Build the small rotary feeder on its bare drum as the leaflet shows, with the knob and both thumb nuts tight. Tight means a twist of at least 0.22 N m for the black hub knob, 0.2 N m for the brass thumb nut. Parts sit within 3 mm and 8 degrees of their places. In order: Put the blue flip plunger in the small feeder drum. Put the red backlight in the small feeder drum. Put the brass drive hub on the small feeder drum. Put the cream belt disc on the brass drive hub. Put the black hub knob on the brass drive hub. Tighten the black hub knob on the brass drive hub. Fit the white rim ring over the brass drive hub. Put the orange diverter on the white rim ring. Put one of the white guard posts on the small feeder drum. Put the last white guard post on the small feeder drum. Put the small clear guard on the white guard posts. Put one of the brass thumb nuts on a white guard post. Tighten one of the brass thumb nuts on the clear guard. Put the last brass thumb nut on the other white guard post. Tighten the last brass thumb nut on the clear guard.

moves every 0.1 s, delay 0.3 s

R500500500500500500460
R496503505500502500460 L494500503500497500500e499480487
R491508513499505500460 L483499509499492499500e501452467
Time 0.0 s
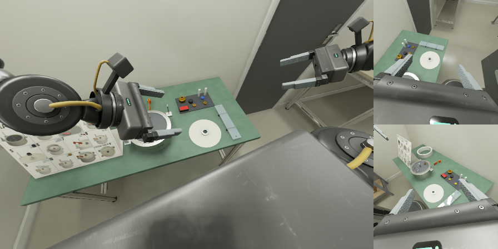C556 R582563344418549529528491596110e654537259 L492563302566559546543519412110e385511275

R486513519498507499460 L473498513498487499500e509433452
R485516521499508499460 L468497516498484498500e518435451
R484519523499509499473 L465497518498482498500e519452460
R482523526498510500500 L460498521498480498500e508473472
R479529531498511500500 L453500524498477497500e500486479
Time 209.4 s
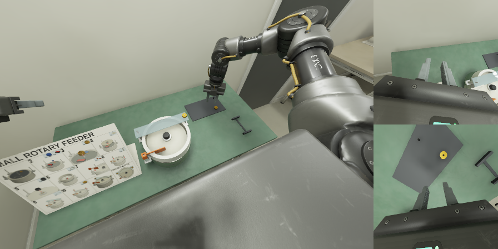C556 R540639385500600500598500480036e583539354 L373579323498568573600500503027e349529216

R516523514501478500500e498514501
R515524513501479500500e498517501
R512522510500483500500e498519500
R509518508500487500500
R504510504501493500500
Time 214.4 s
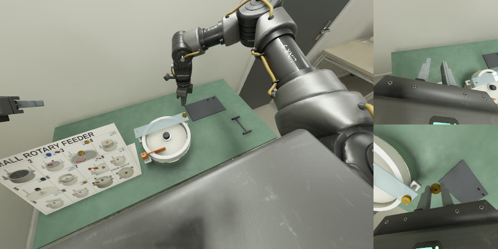C556 R495627369500600500509500600023e550530355 L373579323498568573600500503027e350529215

R462488464499475500500
R464489462499475500500
R465489462500476501500
R465491463500477501500
R468493468500479500500
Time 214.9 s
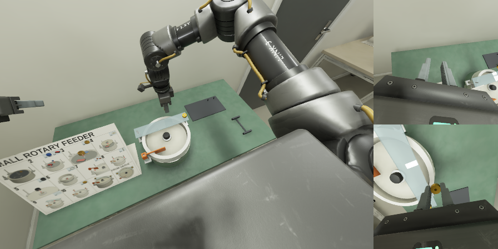C556 R474621351501600500465500593023e531524349 L373579323498568573600500503027e350529215

R471497473500482500500
R477500479500486500500
R481501484499488500500
R483502486499489501500
R483503487500489501500
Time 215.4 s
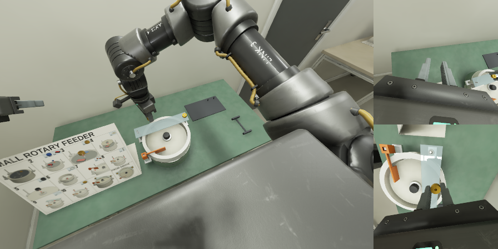C556 R457618335500600500432500574023e514520340 L373579323498568573600500503027e350529216

R483504487501490500500
R482505488500490500500
R483505489500491500500
R487504491500492500500
R493502495
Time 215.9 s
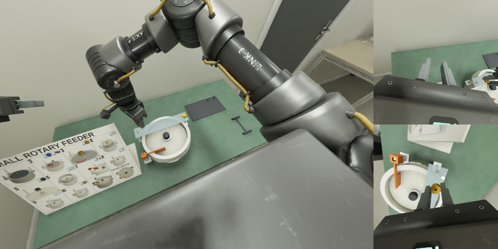C556 R448619327500600500419500559023e504521334 L373579323498568573600500503027e349529215

R498501498
R500500501500500501500
hold
R500500500
R500506500
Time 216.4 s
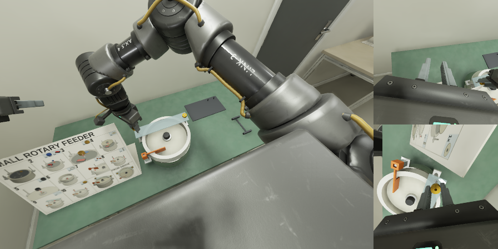C556 R443621324500600500414500551023e499523330 L373579323498568573600500503027e350529216

R500511500
R500511501
R500508500
R500507500
R501506500
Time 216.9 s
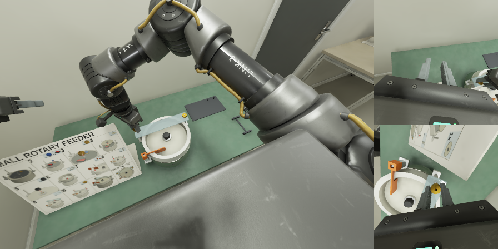C556 R443624324500600500414500551023e499524330 L373579323498568573600500503027e350529216

R501506500
R500506500
hold
R500501500
hold
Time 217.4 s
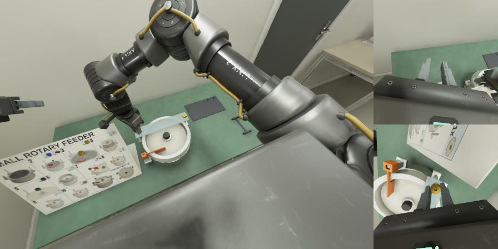C556 R443627324500600500414500551023e498527331 L373579323498568573600500503027e349529216

hold
R500501500500520500500
R500501500500541500500
R500501500500550500500
R500501500500552500500
R500500500500552500500
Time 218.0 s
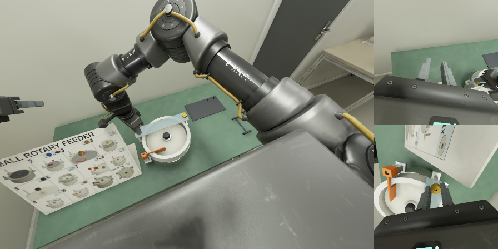C556 R443628324500600500425500566023e498529331 L373579323498568573600500503027e349529216

R500500500500551500500e501510503
R500500500500552500500
R500500500500548499500
R500500500500531499500e499504500
hold
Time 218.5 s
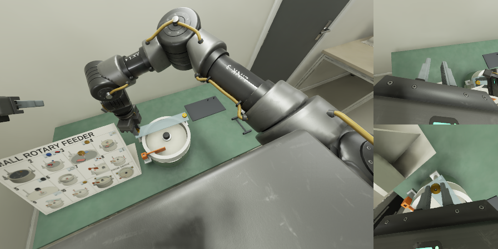C556 R443628324500600500508500600023e499535334 L373579323498568573600500503027e349529215

hold
R500500500500500500500
hold
R500500500500500500510
R500500500500500500509
hold
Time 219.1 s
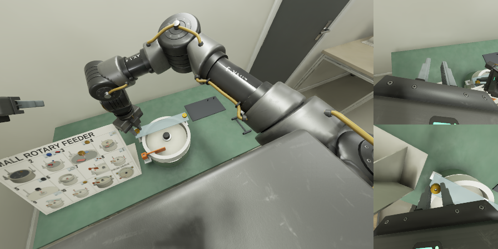C556 R443628324500600500544500590023e499537334 L373579323498568573600500503027e349529216

hold
R500500500500496500500
R500500500500477500500
R500500500500456500500
R500500500500445500500
R500499500500443501500
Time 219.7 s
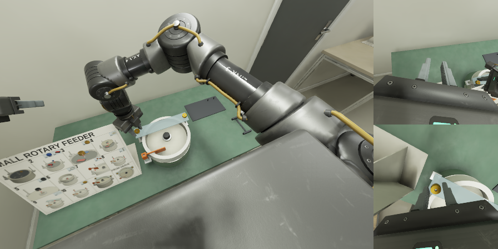C556 R443628324500600500542500591032e499537334 L373579323498568573600500503027e350529216

R500499500500443501500
R501499500500442500500e496483492
R501500500500442500500e497486493
R500500500500447500500e499494497
R500500500500467500500
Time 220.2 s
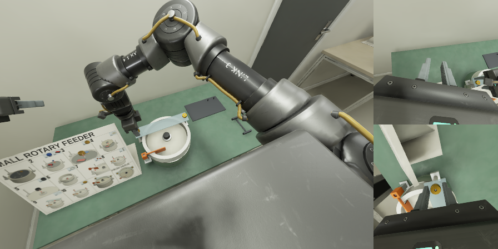C556 R443628324500600500453500588032e498531332 L373579323498568573600500503027e350529216

R500500500500487500500
hold
hold
R500500500499500500468
hold
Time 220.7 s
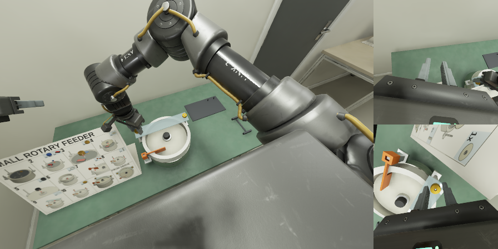C556 R443628324500600501406500535032e497527330 L373579323498568573600500503027e350529216

R501500500500500500500
hold
hold
hold
R500500500500504500500
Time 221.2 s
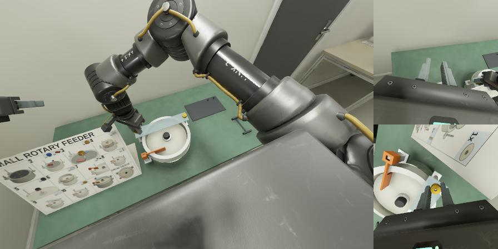C556 R443628324500600500406500534024e497527330 L373579323498568573600500503027e350529215

R500500500500523500500
R500500500500544500500
R500500500500556500500
R500500500500557500500
R500500500500557500500
R500500500500557500500
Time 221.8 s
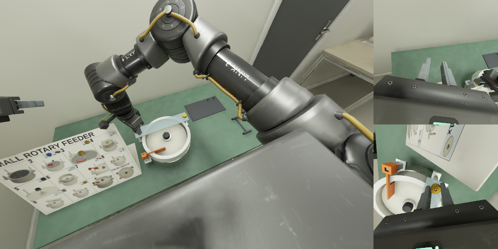C556 R443628324500600500422500563024e498530331 L373579323498568573600500503027e349529216

R500500500500557499500e500511502
R500499500500553499500e500501500
R500499500500535500500
hold
hold
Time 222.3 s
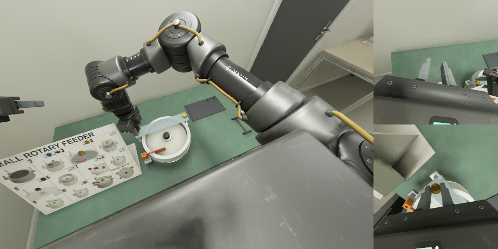C556 R443628324500600500514500599024e499537334 L373579323498568573600500503027e349529215

R500499500500500500500
R500499500500500500510
R500499500500500500509
hold
hold
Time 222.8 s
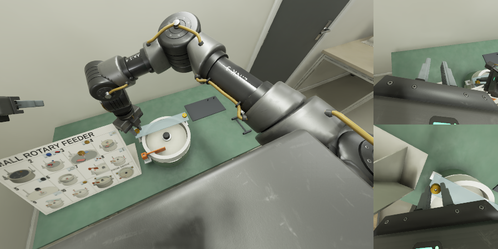C556 R443628324500600500544500590024e499537334 L373579323498568573600500503027e349529215

R500500500500496500500
R500500500500477500500
R500500500500456500500
R501500500500445500500
R501500500500442500500
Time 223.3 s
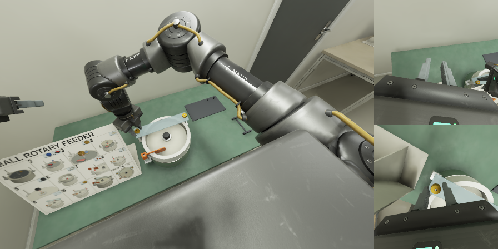C556 R443628324500600500542500591033e499537334 L373579323498568573600500503027e349529216

R500500500500443500500
R500500500500442500500
R501499500500443501500
R501499500500447501500e499492497
R501500500500467500500
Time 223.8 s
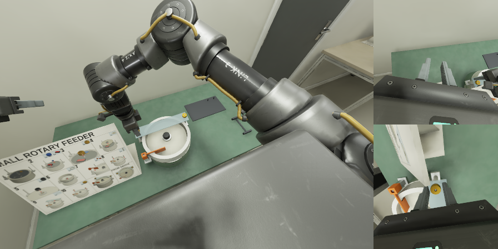C556 R443628324500600500444500583033e498530331 L373579323498568573600500503027e349529216

R500500500500487500500
hold
hold
R500500500500500500467
hold
